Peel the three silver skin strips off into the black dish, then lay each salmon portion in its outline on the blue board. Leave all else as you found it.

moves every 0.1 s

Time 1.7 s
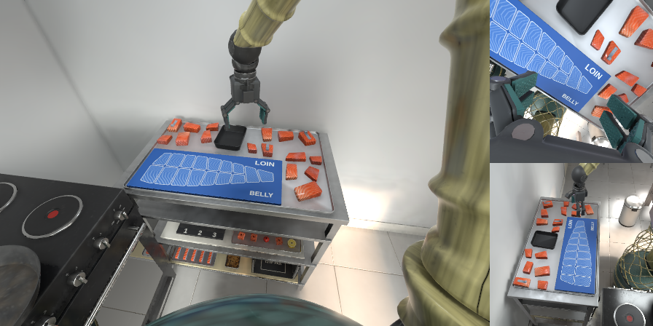C542 R500593404500600500598500520112e543465316 E488543

hold
B500500503
B500500511
B501500522
R498500500 B502500532
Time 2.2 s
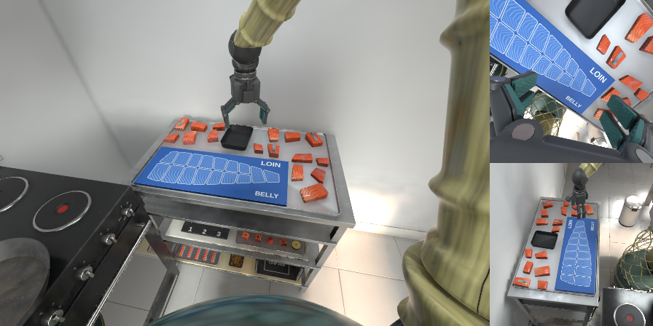C542 R500593404500600500598501520112e544465315 E488543

B502500542
R498500500 B502500551
B502500559
B502500566
R498500500 B503500571
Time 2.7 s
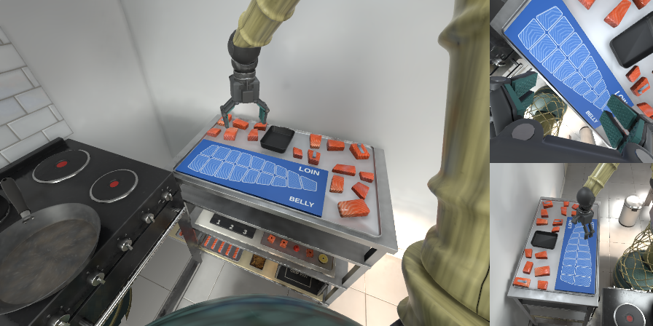C542 R500593404500600499598500520112e545465315 E488543

B503500575
B503500578
B503500578
B503500577
B503500575
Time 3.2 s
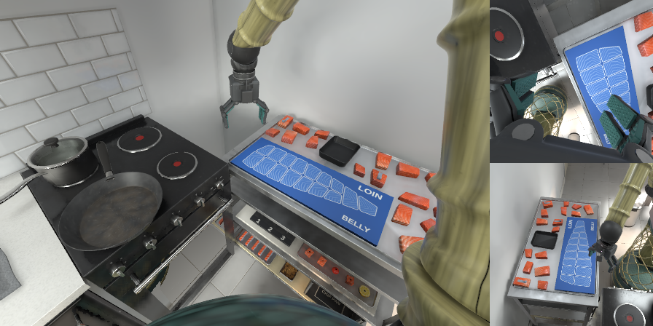C542 R500593404500600499598500520112e545465315 E488543

B503500571
B503500566
B503500560
B502500552
B502500543
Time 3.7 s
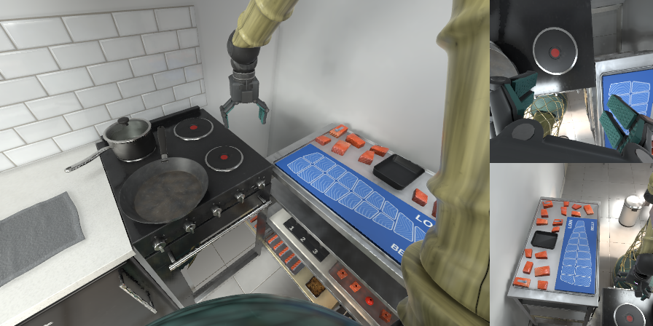C542 R500593404500600499598500520112e544465315 E488543

R502499499 B502500533
B501500523
B500500512
R502500499
hold
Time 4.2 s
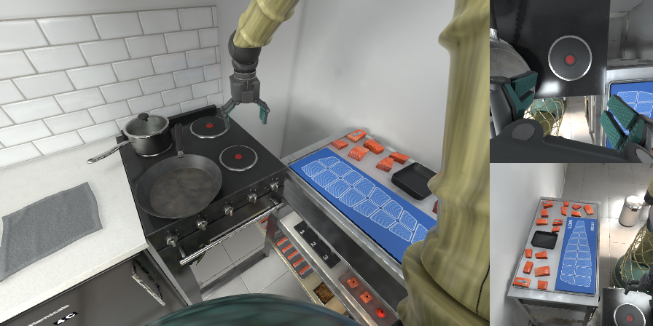C542 R500593404500600500598500520112e543465316 E488543

hold
hold
R499499500
hold
hold
hold
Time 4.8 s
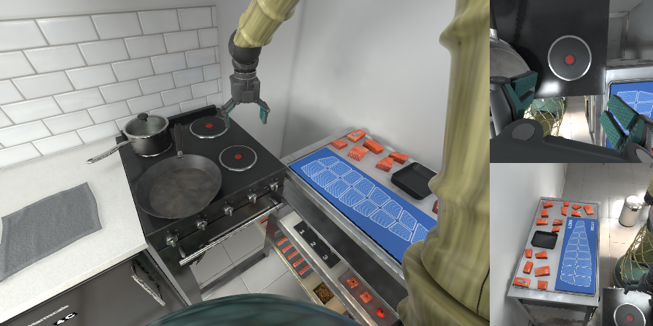C542 R500593404500600500598500520112e543465316 E488543

E492500
E469498
E436496
E404495
E381494
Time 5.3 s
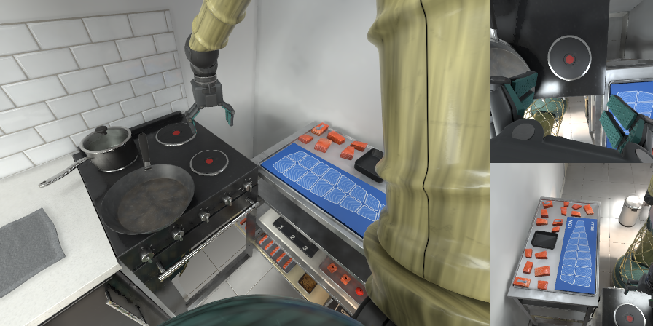C541 R462593400500600499591500541112e524465323 E476542

E374493
E383494
E408495
E444497
hold
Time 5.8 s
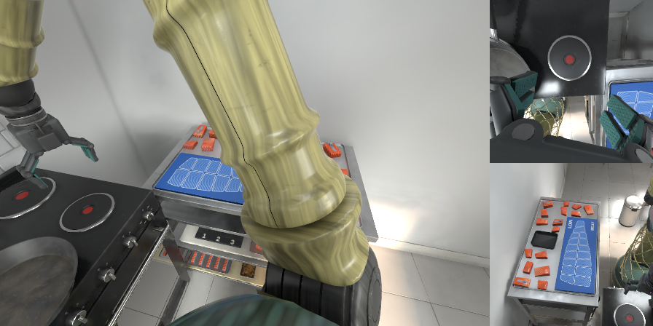C540 R378593353500600499554500584112e471465322 E443541

hold
hold
hold
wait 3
R500500501
R501499503
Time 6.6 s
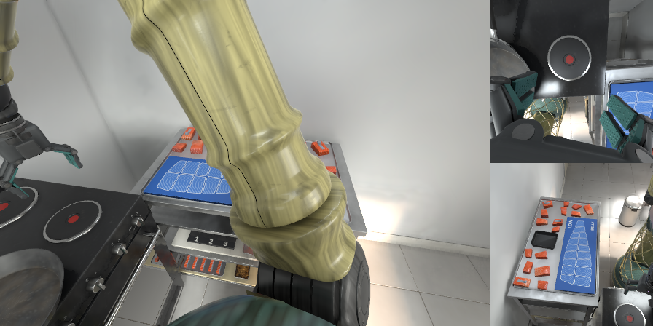C540 R374594349500600499551500586112e468466321 E441540

R503498506
R505498509500499500500e507500511
R507498513e510501516
R508498517500499500500e511501517
R510498519500498500500e513502518
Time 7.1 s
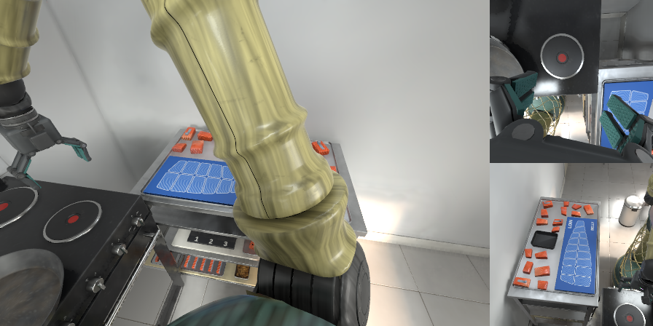C540 R378592356500600499550500587112e472466327 E441540

R511498521500498500500e515502521
R513498524500498500500e517503524
R515498527500498500500e518504525
R517500530500498500500e520505527
R518501531500498500500e522506529
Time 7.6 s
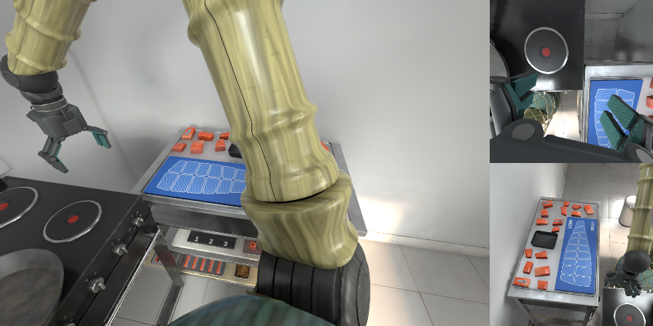C540 R386592371500600499546501589112e482468340 E441540

R520502532500498500500e524508530
R522504533500498500500e525510530
R523505533500498500500e526511530
R524506533500498500500e527513530
R524508533501497500500e528515530
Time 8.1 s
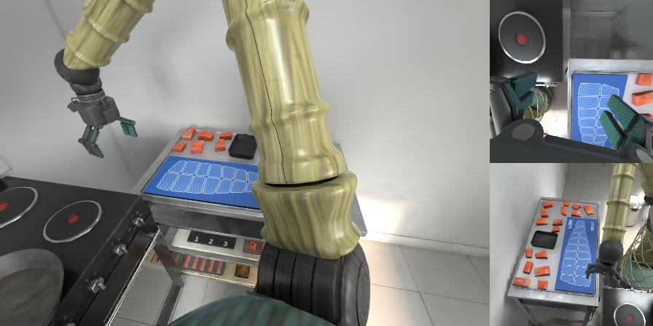C540 R398594390499600499542501591112e496474358 E441540

R525510533e528516530
R526512533500498500500e528517529
R527513532500498500500e528519527
R527515530501498500500e528520526
R526515527501498500500e527520524
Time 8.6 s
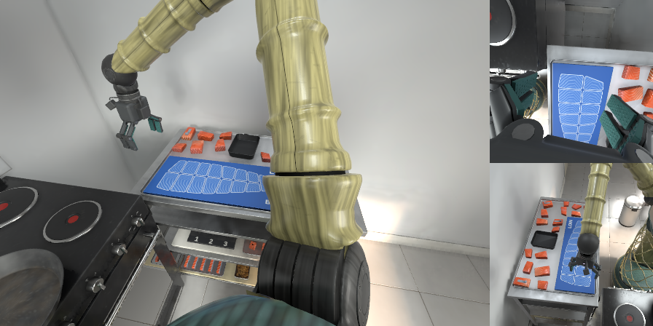C540 R413602407499600499539501592112e513484373 E441540

R525516525500498499500e525521522
R524516524500498499500e524522521
R523517522501498500500e524521519
R522516520e522519517
R521515517501499499500e520519515
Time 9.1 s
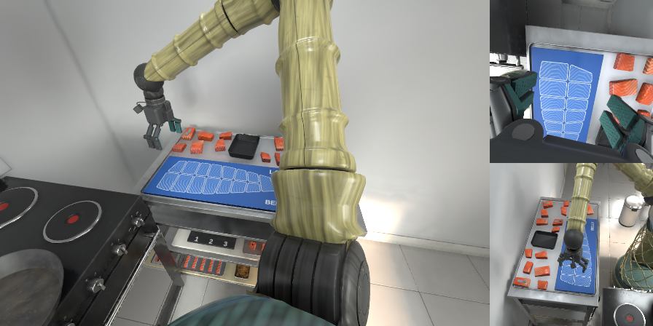C540 R426611420499600500536501593112e527496385 E441540

R518515515500499499500e518518513
R516515513500499500500e516517511
R515512511501499500500e514514509
R513510508e512512507
R509508506500499499500e509510506
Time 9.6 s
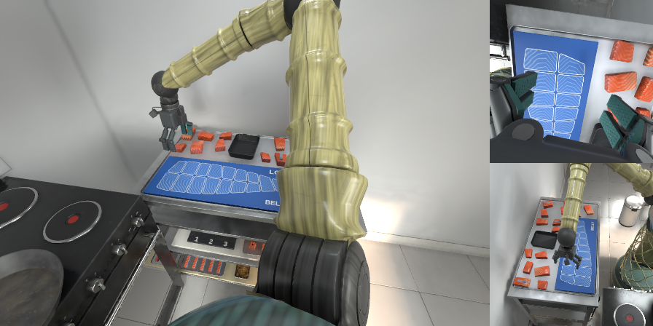C540 R435618427500600500534500594112e536505391 E441540

R507506505e506508504
R504504503e504505502
R502502501
hold
hold
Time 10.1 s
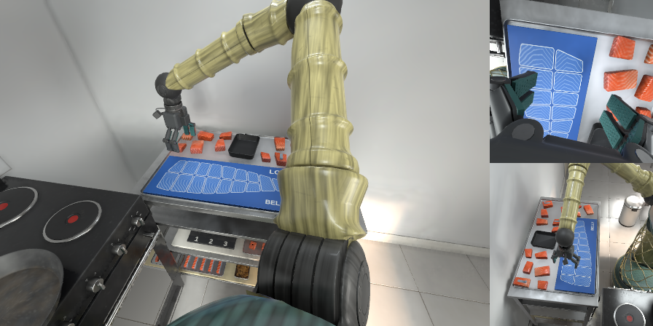C540 R436620428500600500534500594112e538507392 E441540

hold
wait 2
R500499498
hold
hold
R497501508501506501460
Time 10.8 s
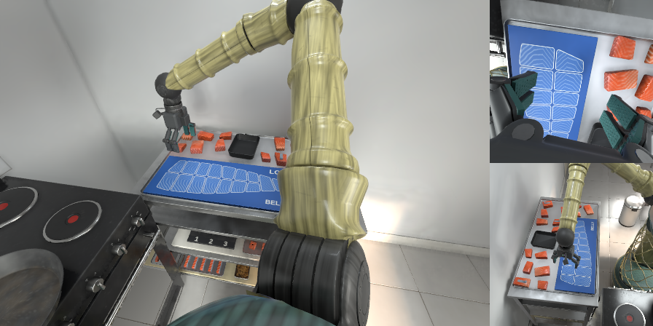C540 R436620428500600500535500594112e538507392 E441540

R494504519501515501460
R490509533500525500460
R487511546500534500460e466506506
R485513552500539500478e462511508
R485513554501540500500e459514507
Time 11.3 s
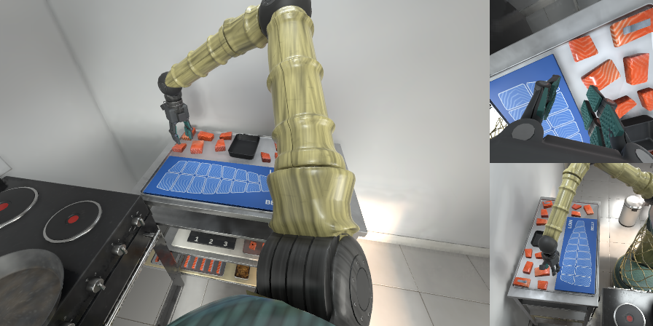C540 R430626451500600499581500559049e523510394 E441540

R485513554501541500500e457517507
R485513553501541500500e456521507
R485514553502540500500e456526507
R486514549502537501500
R489512537501528501500
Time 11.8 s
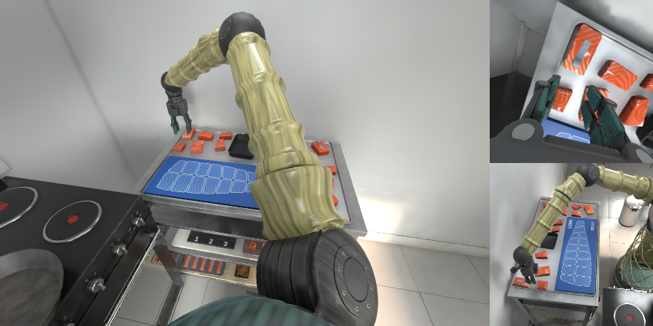C540 R423634479500600499600500490049e499523398 E441540

R493509523501518500500
R497504510501509500500
hold
hold
hold
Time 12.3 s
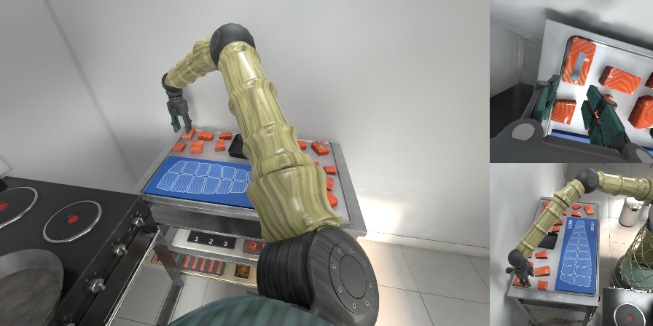C540 R421636483500600500598500479049e493529400 E441540

R500506503501502500500
R501513505501503500500
R501515503
R500513500
R500509499
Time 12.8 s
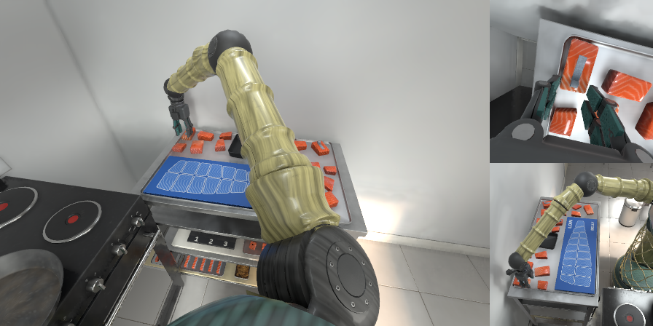C540 R422643484500600500597500476049e491532400 E441540

R500505499
R500502499
R500501499
R500500499500501500460
hold
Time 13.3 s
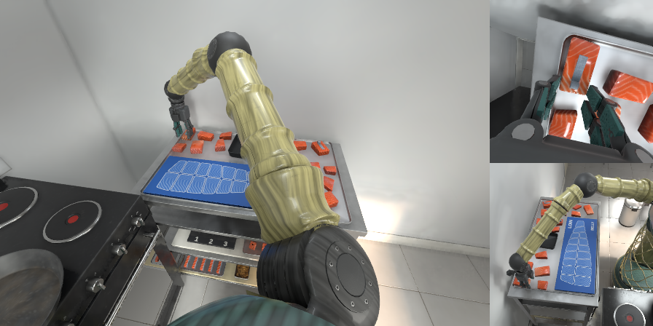C540 R422644485500600500597500475046e491533401 E441540

R500499499500500500500
hold
hold
hold
R500499499500500501496
R501497500498500508500
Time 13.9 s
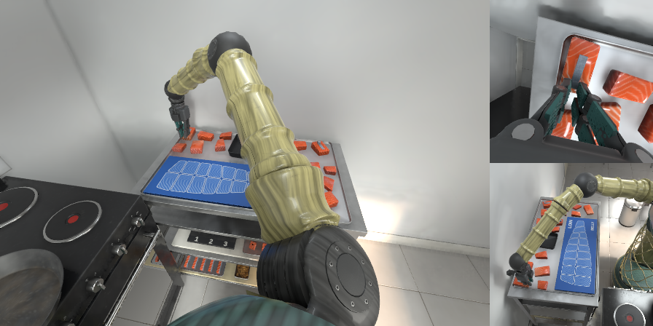C540 R422644485500600500597500475013e491533401 E441540

R502495500496500515500
R504494500495500518500
R504493500495500518500
R502488500496500511500
R500482499
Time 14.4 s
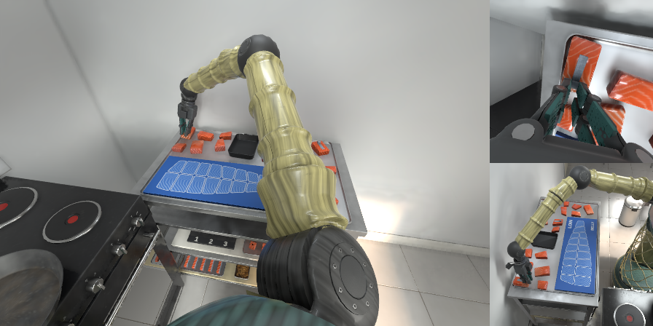C540 R423640485473596493594524474013e510536405 E441540

R498486498e506497499
R498492497501500500500e504501501
hold
hold
hold
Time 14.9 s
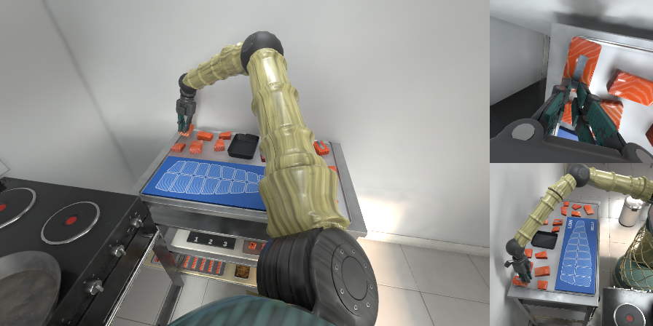C540 R422637483473596493593525474013e511534403 E441540

hold
hold
R500500499
hold
hold
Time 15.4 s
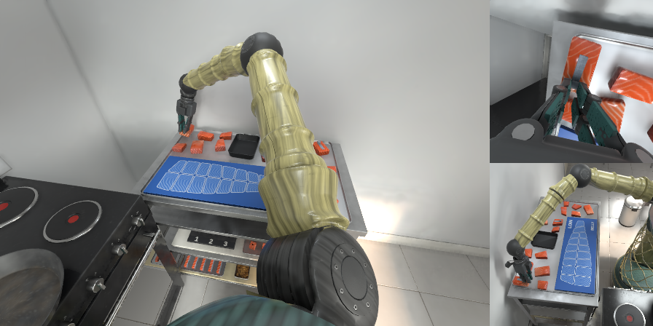C540 R423636485473596493594524474013e512534405 E441540

hold
hold
hold
hold
hold
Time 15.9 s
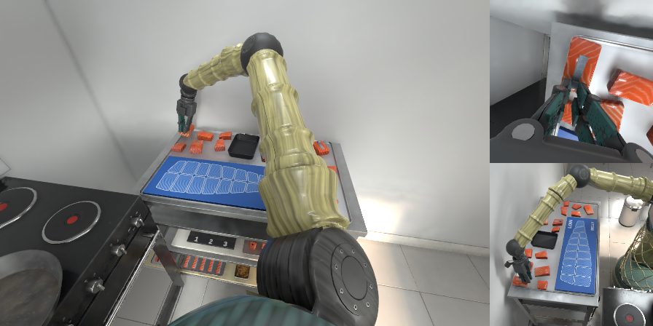C540 R423637484473596493593525474013e512534404 E441540

hold
hold
hold
hold
R501500500
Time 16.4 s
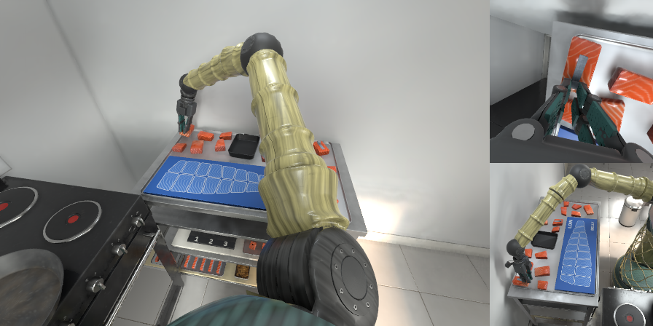C540 R423637485473596493594524474013e512534405 E441540

hold
hold
hold
hold
R497507498504500486500e469497495
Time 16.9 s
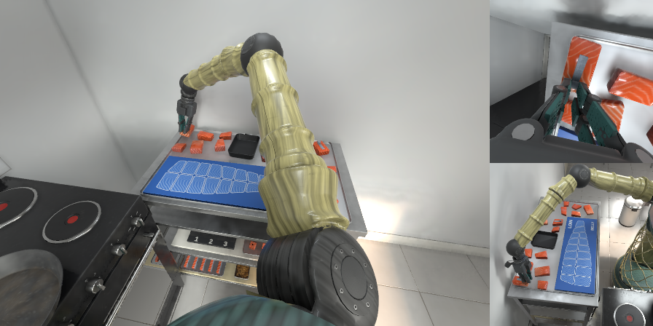C540 R423637484473596493593525474013e512534405 E441540

R495516498508500473500
R492515497507500478500
R495508496
R501500496501500498500
R502500499
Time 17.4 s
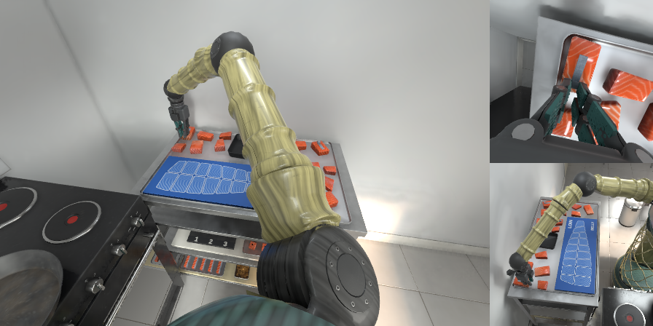C539 R421643484500600500597500475013e492533402 E441540

R500502502499499506500
R502501503496499514500
R506494501495500518500
R506492499495501519500
R504494499495500519500
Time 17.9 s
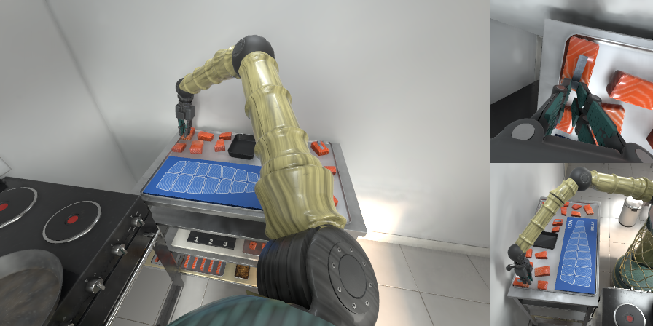C540 R423642485477597495594521475013e509536405 E441540

R503495500495500518500
R503489500496500513500
R502483500
R500485499
R498492497
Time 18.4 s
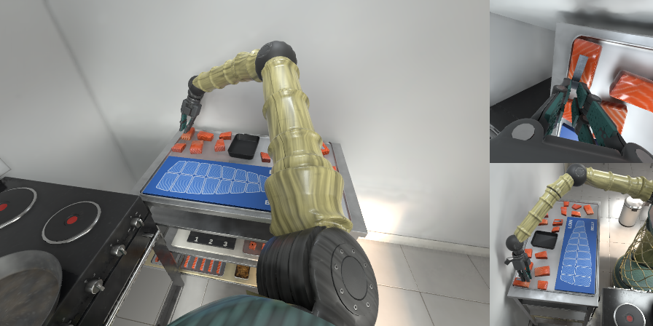C540 R424637484459591490589537473013e521539406 E441540

hold
hold
hold
hold
R499499497e501509503
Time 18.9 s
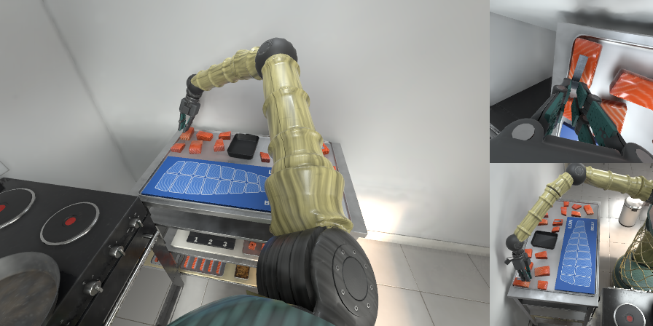C540 R423636483460591490589537474013e521538404 E441540

R499499497
hold
hold
hold
hold
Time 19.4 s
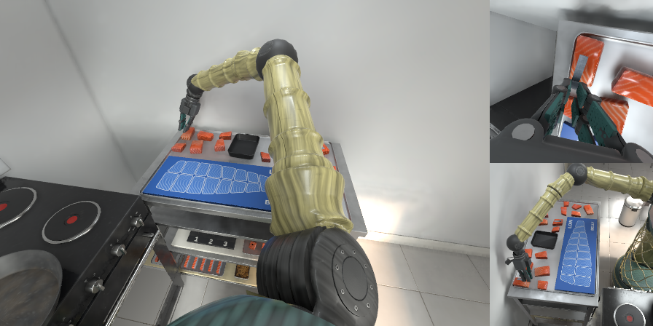C540 R423635484460591490589536474013e523539406 E441540

R510499498502500491500
R522496495504500483500
R537494490506500478500
R551496484506500477500e500462485
R558496481505500481500e514465485
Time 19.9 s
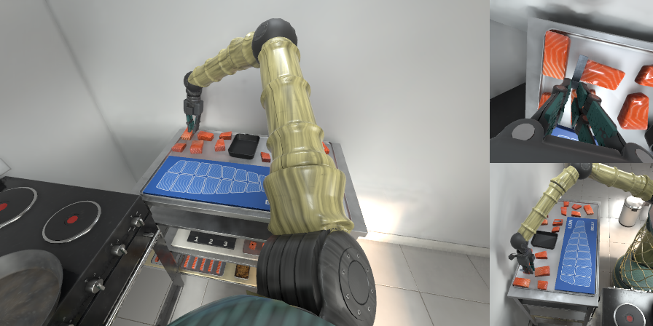C540 R439634480487599497596512475013e520525401 E441540

R561498480504500486500e524470486
R561499481e536476487
R561500482500500497500e546483488
R561500481e550486487
R560500479e549487485
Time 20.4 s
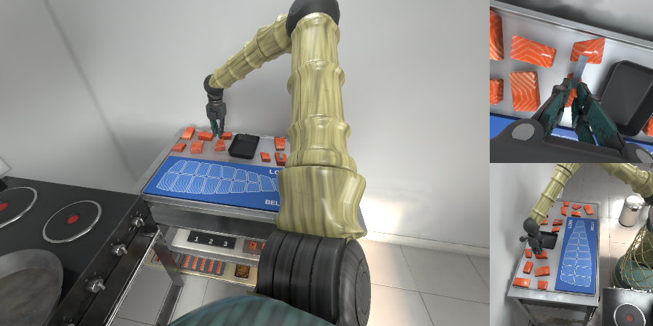C540 R471634470499600501597501476013e542513394 E441540

R557500479e539484483
R552502480e516475480
R538504484e497476485
R523505488e491486493
R510502492e494497499
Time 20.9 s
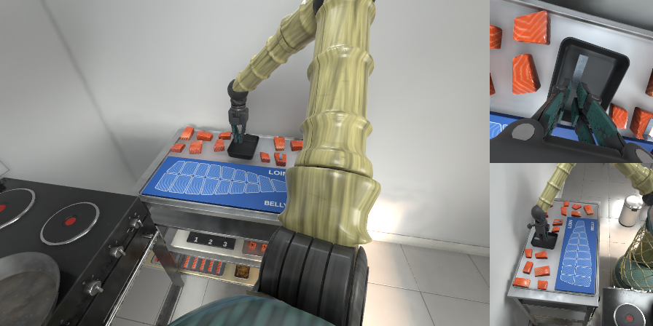C540 R494637460499600500597501476013e548501382 E441540

hold
hold
hold
hold
hold
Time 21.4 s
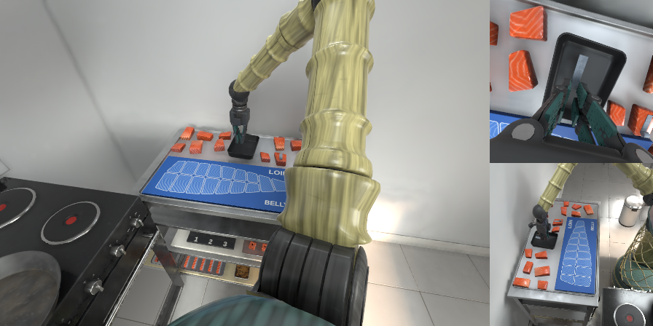C540 R495636460500600501597500476013e548500383 E441540

R502503502
R503504504
R503504505
hold
R500501500
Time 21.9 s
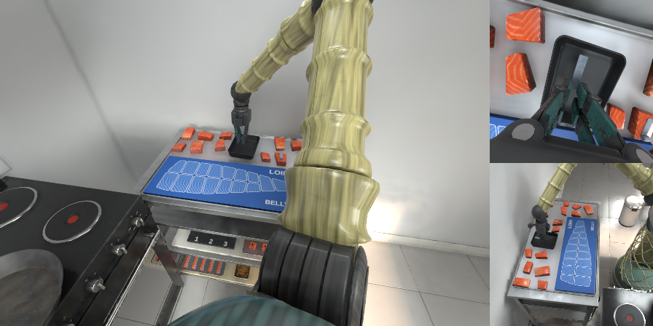C540 R497638462500600500597500476013e550502386 E441540

hold
hold
R498508494e490502504
R497519493500500499500e481506508
R497520495e486510510
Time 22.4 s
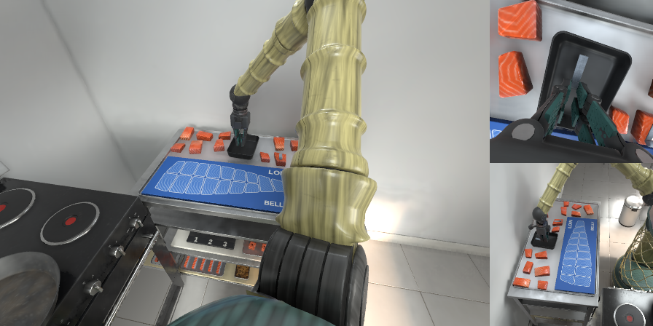C540 R495643459500600500597500476013e543501384 E441540

R498515497
R501508498
R501504499500500501513
hold
hold
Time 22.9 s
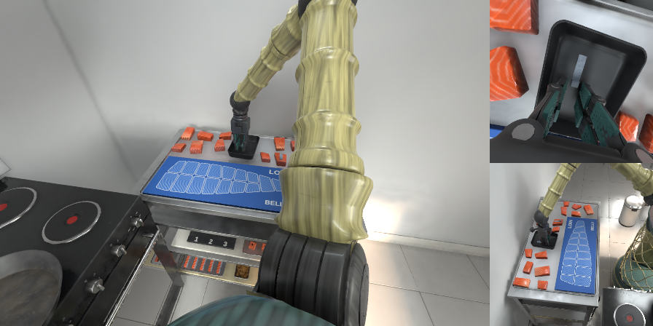C540 R496647460500600500597500476026e543504388 E441540

hold
R501498502
R501485501
R502471498
R512467488e496471479
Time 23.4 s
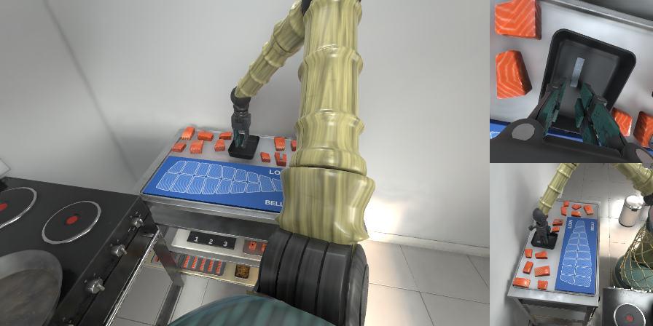C540 R496641460500600500597500476026e544501385 E441540

R524473478e488465474
R535482467500499499500e486466473
R544490460500498499524e488471475
R549495458e489478479
R550497459500499499500e491484484
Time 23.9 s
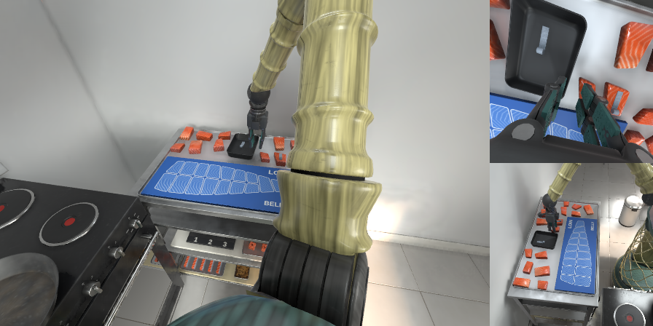C540 R516633442500600500597500478038e534480366 E441540

R549500462500498499500e492489488
R547503467e494494493
R538507477499499500500e496499499
R527510488e496501503
R514509496e496502503
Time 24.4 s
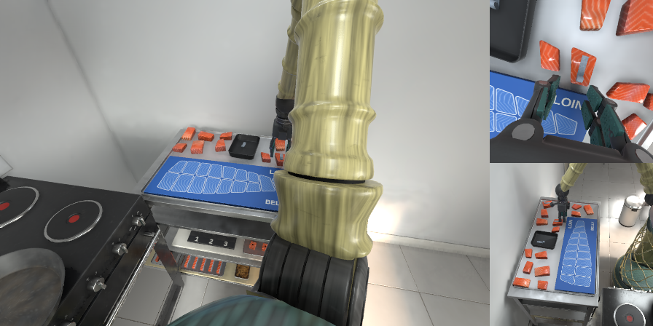C540 R539634429499600501598501480050e534475364 E441540

Re497501501
hold
hold
hold
hold
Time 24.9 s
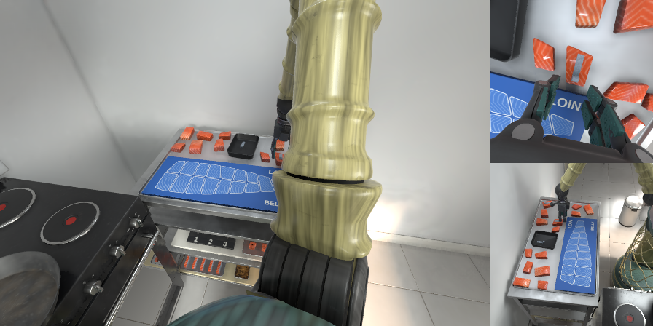C540 R539635427500600500598500480050e531474360 E441540

R499499498
R500499499
R501500501
hold
R499500500
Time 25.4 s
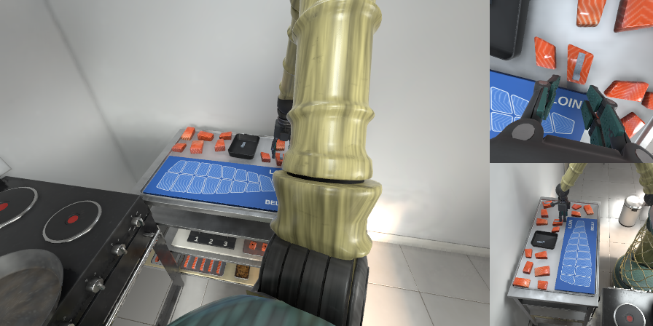C540 R540634428500600500598500480050e533475362 E441540

hold
hold
R500507498500499500500e496506508
R501516500500498500500e493511514
R501517503500498500500
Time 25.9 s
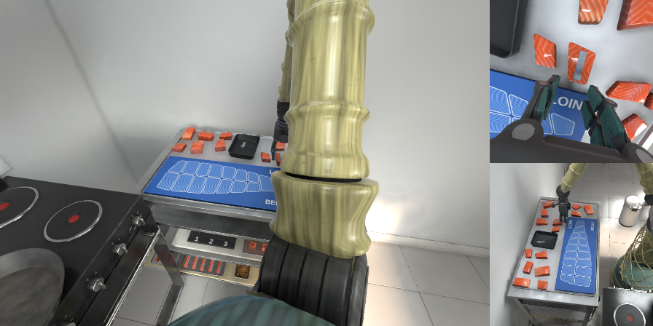C539 R540637428500600500598500481050e531477366 E441540

R501512502
R501505499
hold
R498498497
hold
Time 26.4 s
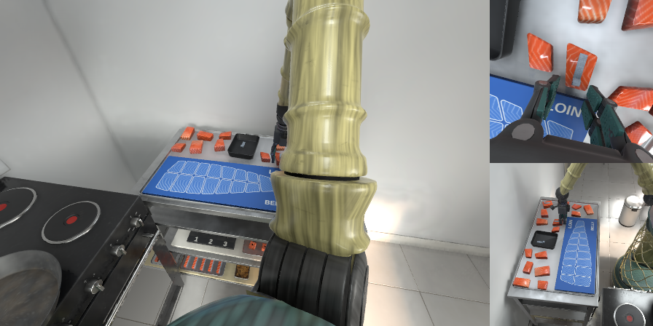C540 R539641428500600500598500482050e530478366 E441540

hold
R501500500500500500460
hold
hold
hold
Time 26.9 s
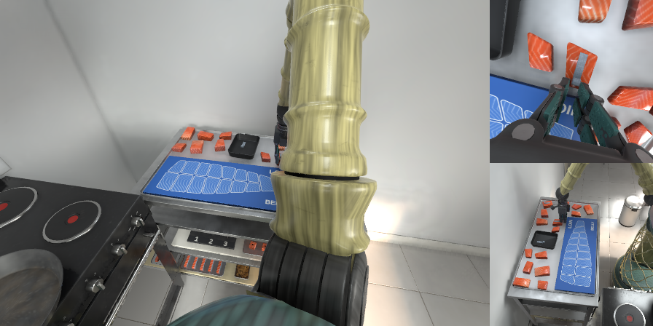C540 R540641428500600500598500482013e531479367 E441540

R499498498500500499496
hold
R499498499499500500496
R499496502493500497500
R499494504486500494500
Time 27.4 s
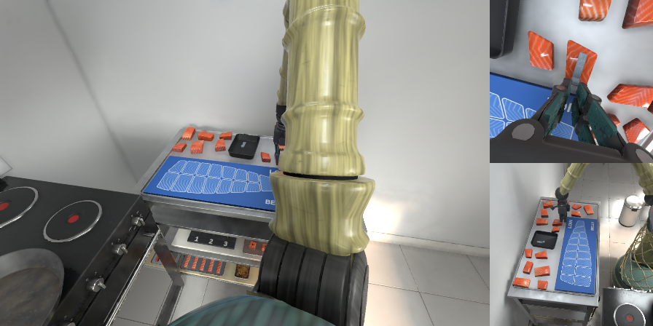C539 R540640429502600495598497482013e527479369 E441540

R496493506483500492500
R496491505484500493500
R499485502490500496500
R500482500
R500487499
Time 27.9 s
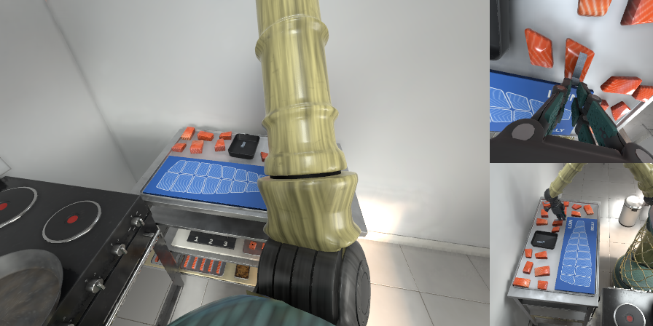C540 R539634431511596474597484484013e514483372 E441540

R499494498
hold
hold
hold
hold
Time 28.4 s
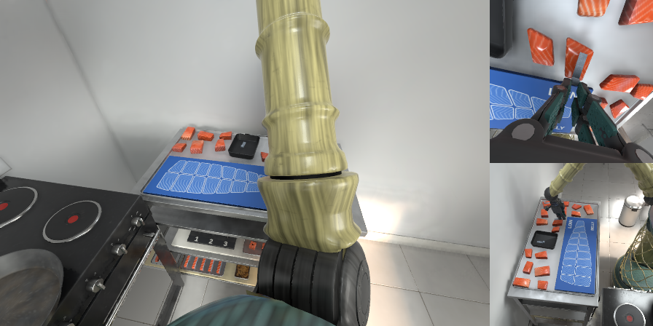C540 R539633431511596474597484484013e514483372 E441540

R500499500
R501500501
hold
R501500500
R500499499
